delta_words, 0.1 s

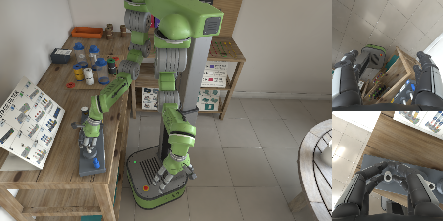R -330 849 634, -37 91 -19, -47 -1 88, 0, tips 19 -6 146, 18 7 146, -18 17 146, -18 -15 147. L 87 743 422, 0 100 0, -82 0 -58, 126, tips 18 74 147, 18 -74 147, -18 -74 147, -18 74 147. Base. Camera 965, 5 68 73, 100 -8 0

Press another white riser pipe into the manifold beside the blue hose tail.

R right 1 down 4 tipaway 0t500502498i500496498m500496499r500505498 L right 0 tipaway 0 B500500500
